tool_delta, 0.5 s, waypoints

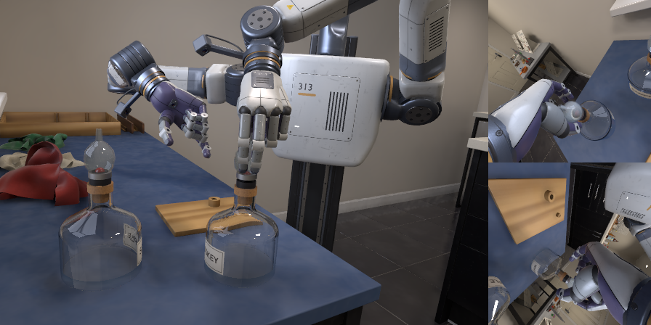R -95 146 670, 29 49 -82, 81 33 49, 44, tips 15 6 124, 15 87 126, 6 43 74, -10 40 66, -21 39 60. L 16 133 552, 0 100 0, -3 0 100, 51, tips 16 -14 124, 23 -80 125, 6 -80 125, -10 -40 66, -21 -39 60. Base. Camera 1126, 2 25 97, 100 -7 0

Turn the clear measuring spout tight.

R500500501500500500501t500499500i500500500m500501499l500500500 L500501501500500481500i500500500m500500500r500500500l500500500 B500500500
